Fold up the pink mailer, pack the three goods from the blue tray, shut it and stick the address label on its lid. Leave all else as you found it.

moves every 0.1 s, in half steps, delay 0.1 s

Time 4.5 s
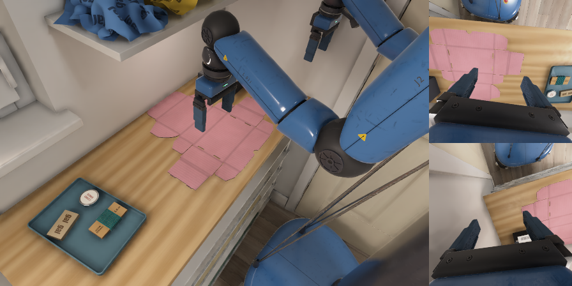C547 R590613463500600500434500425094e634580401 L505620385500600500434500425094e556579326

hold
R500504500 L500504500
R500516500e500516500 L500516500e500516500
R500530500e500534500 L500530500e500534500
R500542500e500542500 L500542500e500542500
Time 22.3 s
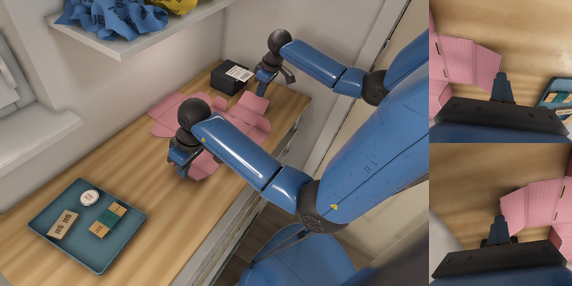C547 R550656462491599511443504418000e616603404 L485656369486599504443496418000e554607316

R457438441481500515500 L541436562518500487500
R457452438479500514500 L542452561521500486500
R465470449485500511500 L536470550517500488500
R503498503501500499500 L498498496499500501500
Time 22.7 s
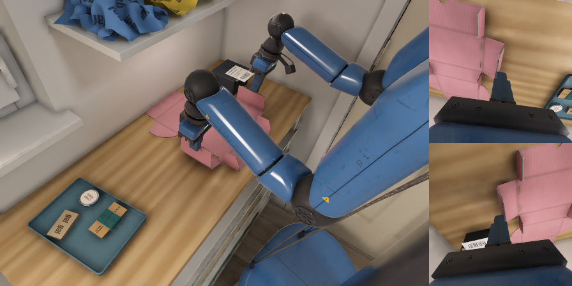C547 R541643449482598498443488419000e614603403 L494643382495598518444512418000e552607318

R542524561518500487500 L458524439481500515500
R557550583523500484500 L443550417477500516500
R555556578521500486500 L445556422481500512500
R536506550511500491500 L467504450488500508500
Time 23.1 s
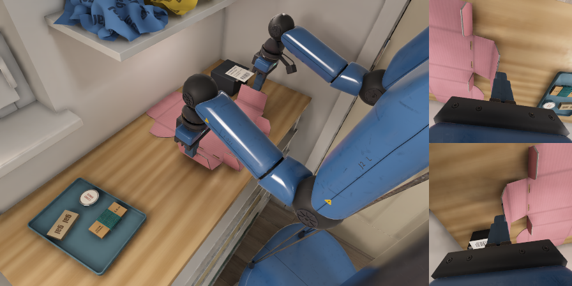C547 R548649459489599509443501418000e616603404 L487649372488599507443499418000e553607316

R513450518 L488448481
R503452503 L497452494
R500482500
R500498500
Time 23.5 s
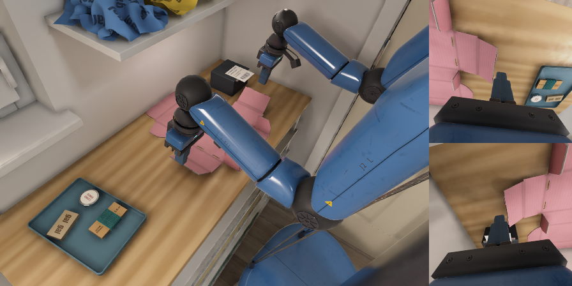C547 R551643463491599512443505418000e615602405 L484643368485599504443495418000e552607317

L500500500
R501500493503500503534 L499500510499500499534
R507500454512498519500 L498500555498500493500
R514498415521498536500 L496500602497500486500
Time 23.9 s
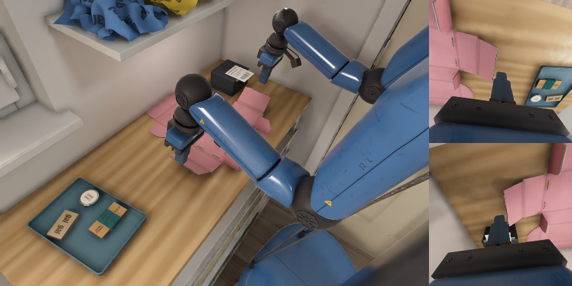C547 R551643462489598514443505418000e620605400 L484643370487599503443495418000e549606320

R519498397526500543500 L496504622494500483500
R519500397527500544500 L498512623494500483500
R517514402526498543500 L496528619495500485500
R515530407523498540500 L496538608497500486500
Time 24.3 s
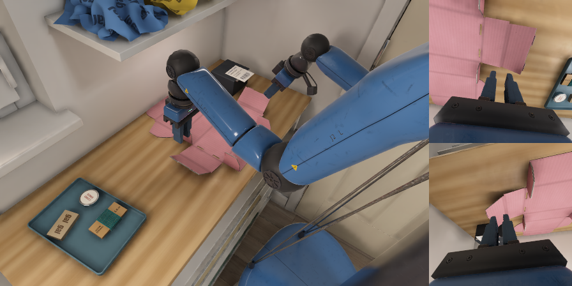C547 R555643440459586532442503418029e650607379 L483645397499600499443498418034e534598341

R515540416520498537500 L497526568
R515546422520498535500 L500508524500500497500
R512536440514498524500 L501502501
R506516470505498513500
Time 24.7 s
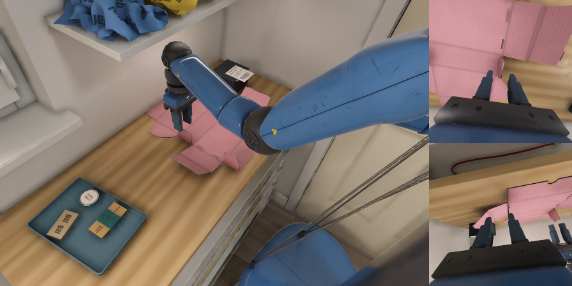C547 R557651424441568543442501418034e669602376 L482650409504600496443500418034e530593348

hold
hold
R497500500
hold
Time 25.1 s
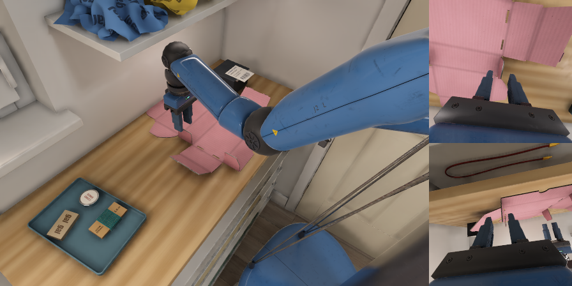C547 R558653420437564544443499418034e672601378 L482650409504600497443500418034e530593348

R496502502 L500504500
R482516511 L500522500
R467530518 L501538501
R458538521 L501546501
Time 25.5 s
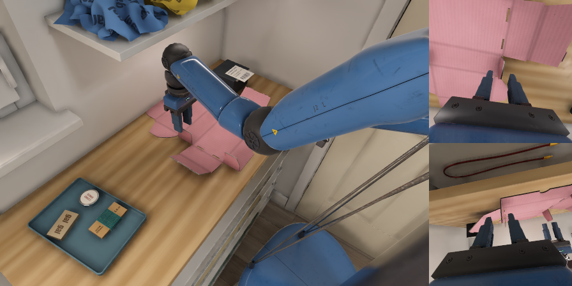C547 R555656422437564544443499418034e667603378 L482654409504600497443500418034e530593348

R461534519500500500466 L500542503500500500466
R479518511 L500524503
hold
R501500499
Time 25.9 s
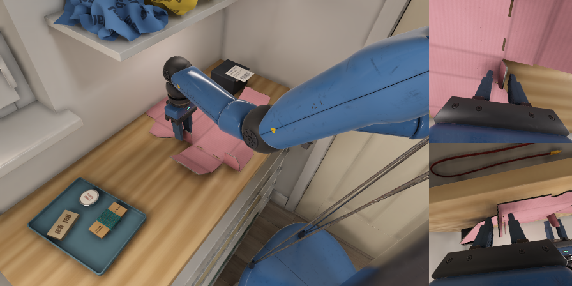C547 R549661425437564544443500418034e661605379 L482661409505600497443500418034e530592349

hold
hold
hold
hold
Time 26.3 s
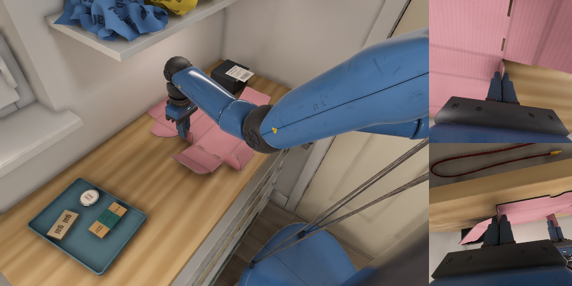C547 R549661425437564544443499418007e661605379 L483661409504600497443500418006e530593349

R501498501498500496500 L501500499503500503500
R499496504489500482500 L503498497509500511500
R495494506479500470500 L504494496514500521500
R489494506470500456500 L508492494520500529500
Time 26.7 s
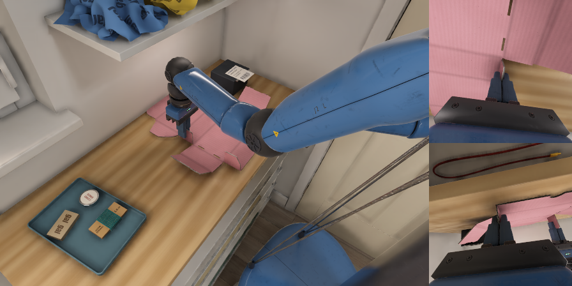C547 R549661425441569541443500418007e659605379 L483660409501600500443500418006e532595347

R485494508461500445500 L511490494524500536500
R482496511455502437500 L514490491530500541500
R479498514452502431500 L517490491533500544500
R478500512455502437500 L517494491530502538500
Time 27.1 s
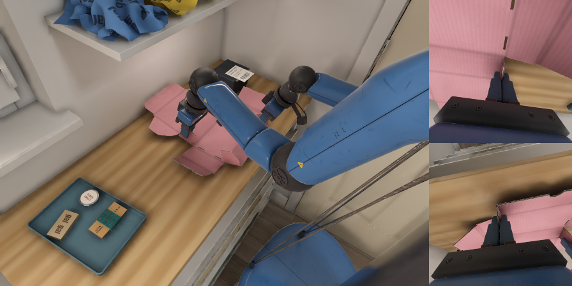C547 R546659427480597514443500418007e626607391 L485657407468593520444499417006e550605327

R479506514461502445500 L517498494525504534500
R482508511470502456500 L515502495521504527500
R490508507484502477500 L511506497512502514500
R494508503495502493500 L504508501500502497530
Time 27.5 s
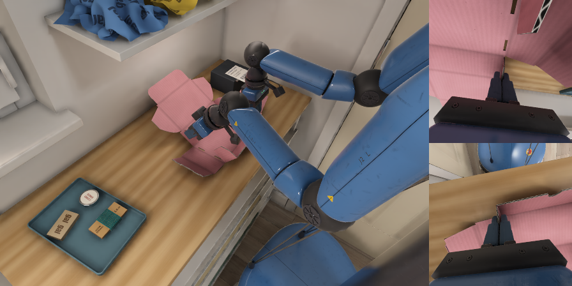C547 R543658429519597487444500417007e602598403 L488655405447576536443500418006e559608314

L497512506486502479500
L492512509476502464500
L488508510472502460500
L493490507475502466500
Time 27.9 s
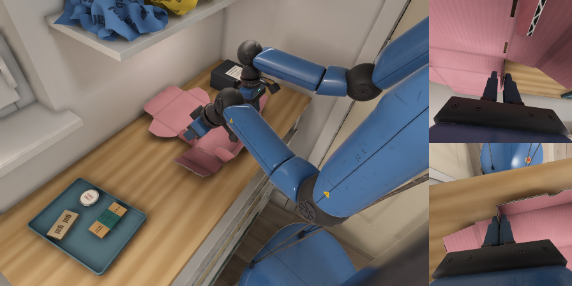C547 R542658429520597486443499418007e602598403 L487657406461588527443500418032e551606325

L517448494487510482500
L542420481496524502500
L566444482499548516500
L580480490501570523500
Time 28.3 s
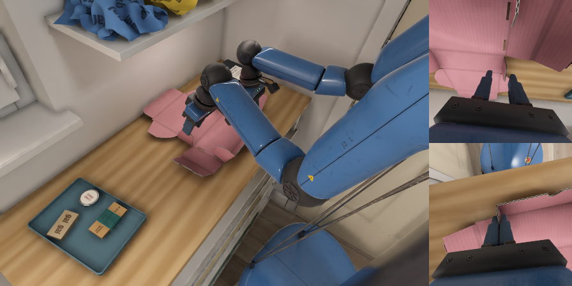C547 R542658430520597485443499418007e602598403 L490647405472594522436498424036e550606326

L585498494501578525500
L583502495502578527500
L585502497504578525500
L586500495502580524500
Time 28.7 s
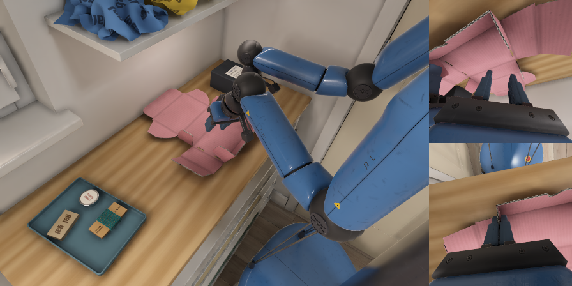C547 R542658430520597486443499418007e602598403 L511644403473587541405481477036e563608306

L586500495501580525500
L585506497502578527500
L575522504502574524500
L558534510502564518500
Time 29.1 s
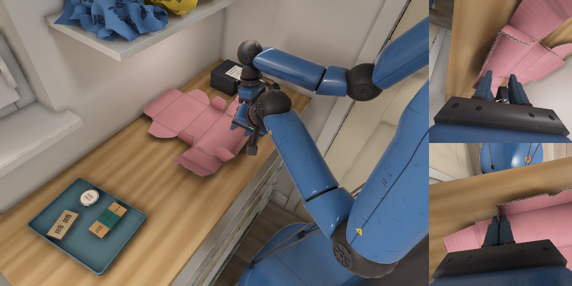C547 R542658430520597486443499418007e602598403 L530645402485582555414462533036e567606294

L531524507502536510500
L509508502502512504500
hold
hold
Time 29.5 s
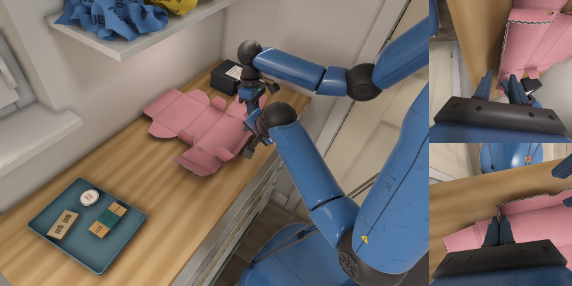C547 R542658430520597486443499418007e602598403 L536649403492580559427455551036e567606293

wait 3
L499500501
hold
hold
L496520516503498506500
L496542531506494511500
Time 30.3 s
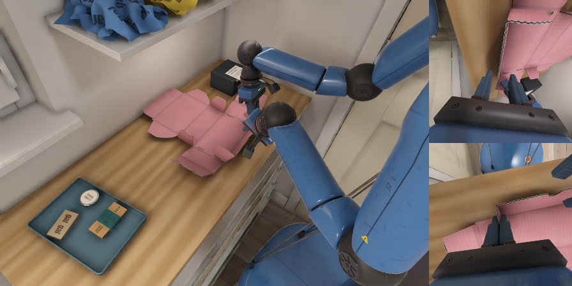C547 R542658430520597486443499418007e602598403 L536651404491580560427454550036e567606294

L499548537508494512500
L500544533509494511464
L499526518
L499508504
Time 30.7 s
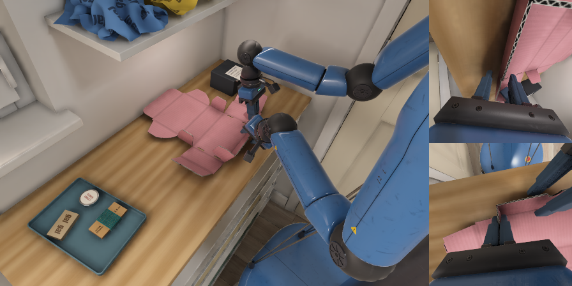C547 R542658430520597486443499418007e602598403 L536660411482576563429446545036e565607297

hold
L500500500
hold
hold
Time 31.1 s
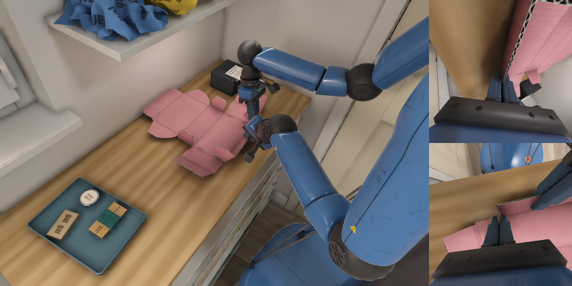C547 R542658430520597486443499418007e602598403 L536660411482575563428446544007e565607297

hold
R500508500500502500527
L499500501497500497500
R501506501 L499500501494500495500
R502500507 L494498503491500486500
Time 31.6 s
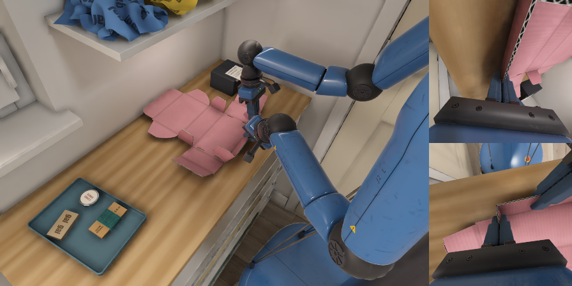C547 R542659430519597485443499418016e602598403 L536660411484577562427448546007e564607298

R501488514503500503500 L493496505486500476500
R484458523510498528500 L490494507483500471500
R469434528515490552540 L490496507480500468500
R460442528515464546540 L489498509479500467500
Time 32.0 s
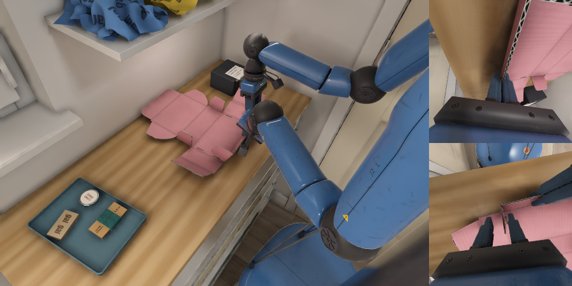C547 R539650434500600492447493416047e609601401 L534659412501586551419471551007e562608307

R454464529514440529540 L489500509477500466500
R450486530515426514530 L486500509479498467500
R453500527514418502500 L488502508482500472500
R456504524514416497500 L490506505489500485500
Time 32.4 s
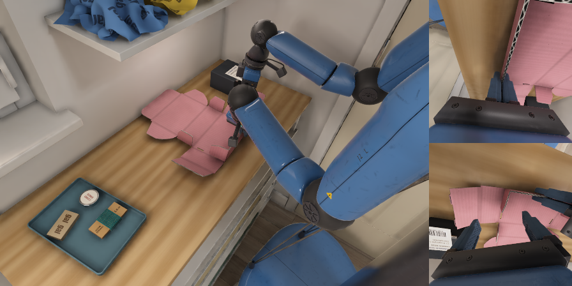C547 R529646440489599498499498400092e605599403 L532659413523590538415499553007e556607320

R460504523514416497500 L494506503
R460502523513416498500 L497506500500500500500
R460504523513418498500
R458516524513420495500
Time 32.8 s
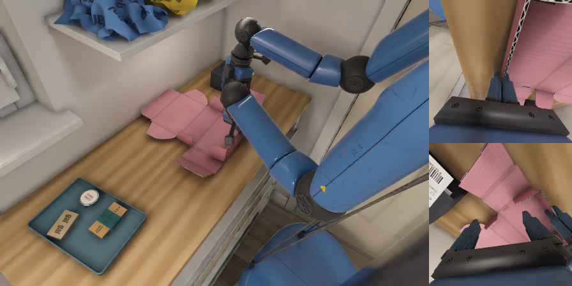C547 R520646445491600502559507420092e595594407 L532659413524590537415501553007e555607321

R460530523510426493500
R472552512501452490500
R486572501494482489500
R500562494494496492500
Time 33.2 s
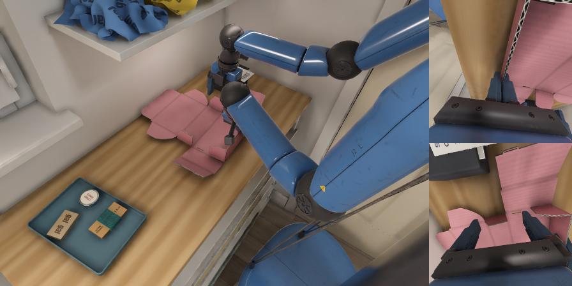C547 R514658448498600501585502447092e585585412 L532659413525590536415502553007e555607321

R512528490498500496500
R522500485
R532482480499500499497
R536474479497500497489
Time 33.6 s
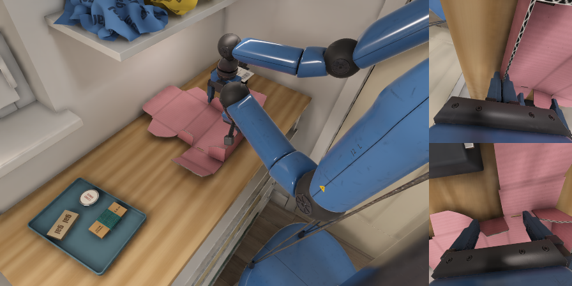C547 R517658446499600501585502447093e588589410 L532659413525590536415502553007e555607321

R536472479495500493500
R533480479494500492479
R535490477493500490500
R537502477492500488489
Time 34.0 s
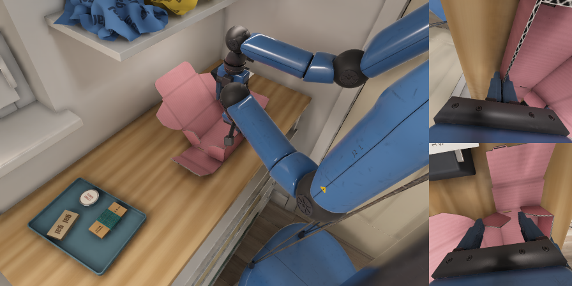C547 R521652443500600500585500447075e592592408 L532659413525590536416501554007e555607321

R536508479494500489500
R536516479494500489500
R535520480
R531526485497500497500 L497504506
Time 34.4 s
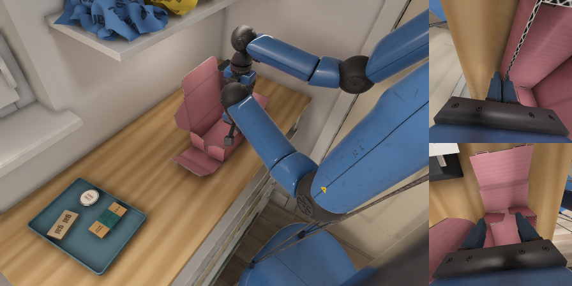C547 R527651439503600498585496447064e596595406 L532659413525590537416501554007e555607321

R521532489502500504500 L497500506
R514532494504502504503 L497498506
R511528497
hold
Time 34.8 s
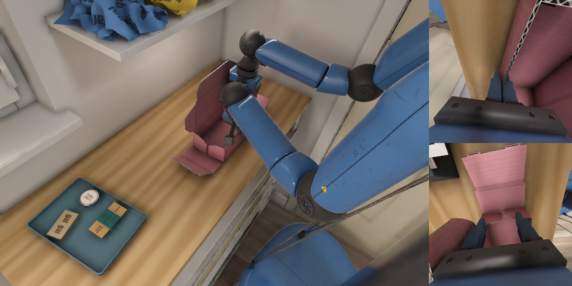C547 R530652438498600501585502447063e602598403 L532659413524590536416501553007e555607321

hold
hold
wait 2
L496498504500498500510
L496498504500498500509
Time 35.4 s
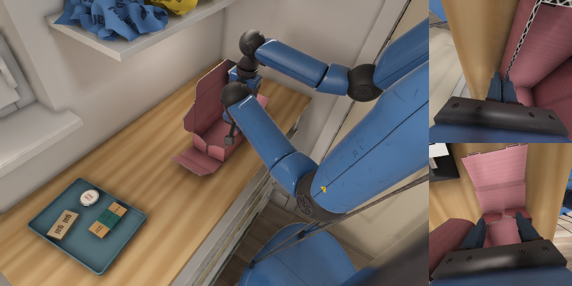C547 R530652438498600501585502447065e602598403 L532659413524590536416501554007e555607321

hold
hold
L497472500500498497533
L491422495500494497500
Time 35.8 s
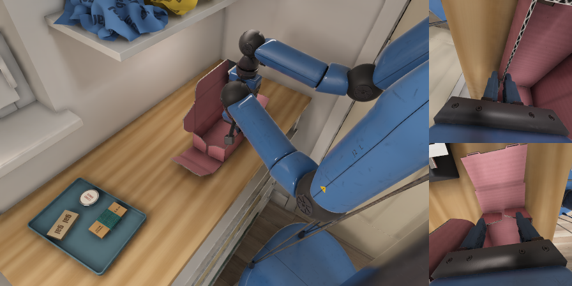C547 R530652438498600501585502447065e602598403 L532656413524590537415502553016e555607321

L471414473497478497500
L439452436495452493500
L419484411495434490500
L411496404495430490500
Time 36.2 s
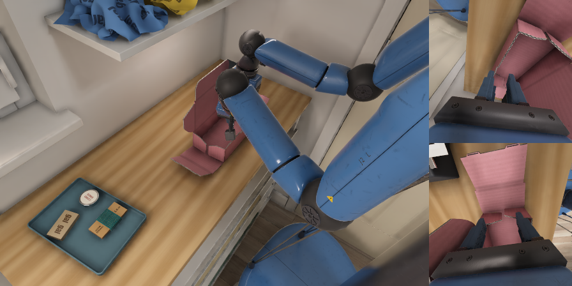C547 R530652438498600501585502447065e602598403 L520643400516590542403506523044e558608314

L410498403495430490500
L411498402495428490500
L413500406492430488500
L414504413488432483500
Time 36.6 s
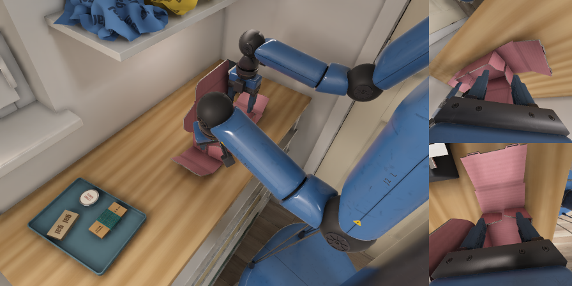C547 R530652438498600501585502447065e602598403 L503642381502590544404513476050e563608308

L419512423484432479500
L427520435481436474500
L434534447480444471500
L440558458483452474500
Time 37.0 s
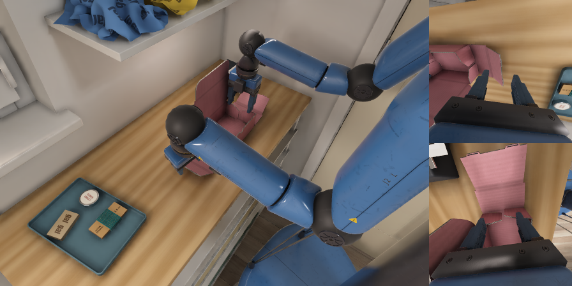C547 R530652438499600501585502447065e602598403 L485646363501595531434524429050e555608312

L458556475487468482500
L480528489
hold
hold
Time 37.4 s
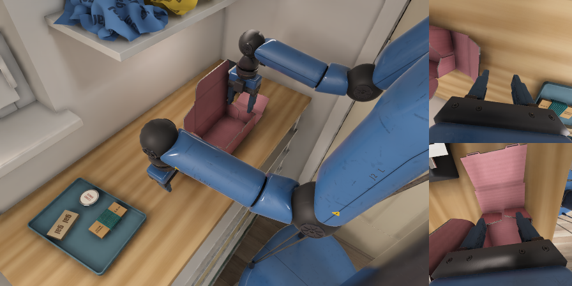C547 R530652438499600501585502447065e602598403 L480653359504596526447524419050e550607314

hold
hold
L499502504
L499504504
L499504504
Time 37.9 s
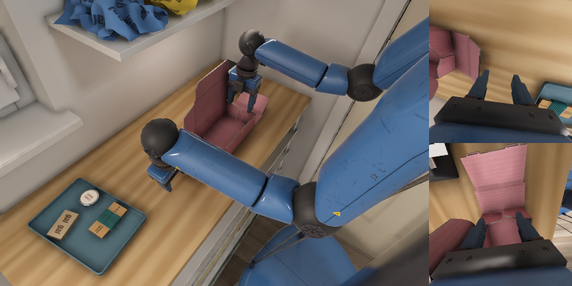C547 R530652438499600501585502447065e602598403 L480654360504596526446524419050e550607314

hold
hold
L505522513503500497500
L511538524508500494500
L520510537519500488500
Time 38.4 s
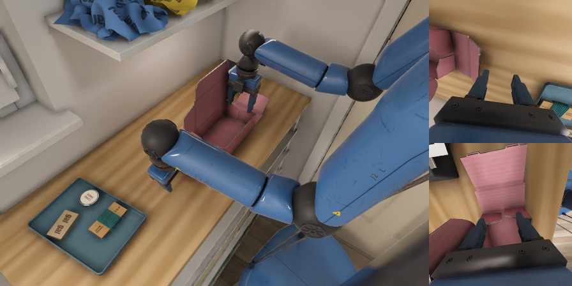C547 R530652438499600501585502447065e602598403 L481657361506596528447526420050e551607314

L529474548529500480500
L533466555536500476500
L536474561539500473500
L539484564537500474500
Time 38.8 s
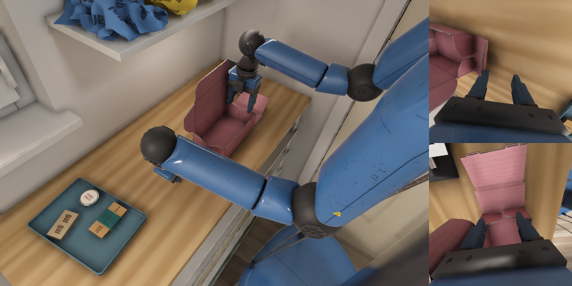C547 R530652438499600501585502447065e602598403 L488653372519585549453552429050e550607314

L538494562530500479500
R511528497497500497500 L538506559519500488500
L535512557508500494500
L532508551
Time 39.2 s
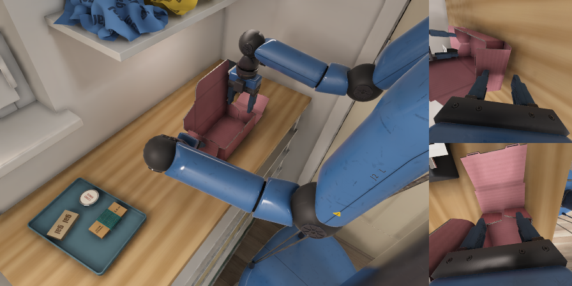C547 R530652438498600501585502447066e602598403 L495651383529571564460570440050e551607314

L527500547
L523496540
L518496533
L515498528499500501500
